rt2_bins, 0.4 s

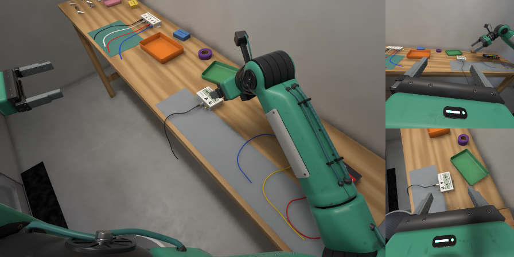R 588 -372 908, 60 34 -73, 59 -80 11, 90. L 498 80 991, 62 -78 -10, -79 -62 -6, 110. Camera 115 -359 1339, 59 13 -80, 13 -99 -7

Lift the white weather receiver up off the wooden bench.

0 170 164 102 127 154 135 46 128 128 128 128 128 128 0
